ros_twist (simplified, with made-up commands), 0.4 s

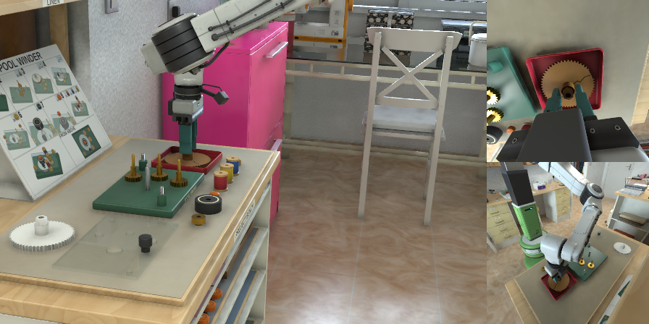R 732 -238 58, 0 0 -100, 0 -100 0, 29. Base. Camera 281 1294 554, 19 -93 -32, -98 -21 3

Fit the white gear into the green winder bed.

twist: {linear: {x: 0.015, y: 0.057, z: 0.091}, angular: {x: 0.00, y: 0.00, z: 0.00}}
gripper: {position: 0.030}
cmd_vel: {linear: {x: 0.000, y: 0.000}, angular: {z: 0.000}}
